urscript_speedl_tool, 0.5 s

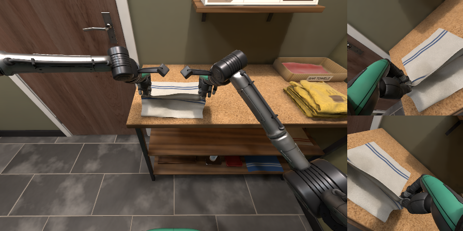R 114 362 439, 0 100 7, -6 -7 100, 0, tips 14 45 124, 23 52 126, 4 50 125, -13 47 122, -28 49 109. L -105 356 448, 1 100 9, -7 9 -99, 0, tips 16 -40 125, 23 -53 126, 3 -49 125, -12 -46 122, -28 -88 110. Base. Head 0 38. Camera 1257, 0 74 68, 100 0 0

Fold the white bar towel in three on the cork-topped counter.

speedl(in_tool([-0.005, 0.054, 0.079, 0.06, 0.00, -0.01]), a=5) # right
rq_move(255) # right
set_thumb([0.000, 0.000, 0.000]) # right
set_index([0.000, 0.000, 0.000]) # right
set_middle([0.000, 0.000, 0.000]) # right
set_ring([0.000, 0.000, 0.000]) # right
set_little([0.000, 0.000, 0.000]) # right
speedl(in_tool([-0.006, -0.056, 0.082, -0.06, 0.01, 0.00]), a=5) # left
rq_move(255) # left
set_thumb([0.000, 0.000, 0.000]) # left
set_index([0.000, 0.000, 0.000]) # left
set_middle([0.000, 0.000, 0.000]) # left
set_ring([0.000, 0.000, 0.000]) # left
set_little([0.000, 0.000, 0.000]) # left
set_base([0.000, 0.000, 0.000])
set_head([0.00, 0.00])
